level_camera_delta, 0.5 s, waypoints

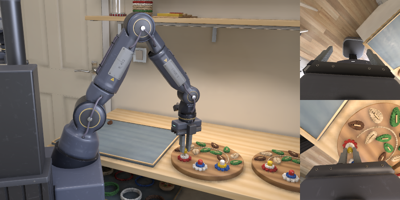R 147 514 1075, 0 100 0, 89 1 46, 17. L -592 291 1270, 0 100 0, 97 0 23, 110. Base. Camera 582, 0 28 96, 100 -2 0

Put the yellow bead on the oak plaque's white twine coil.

R500510501500500500494 L500500500 B500500500
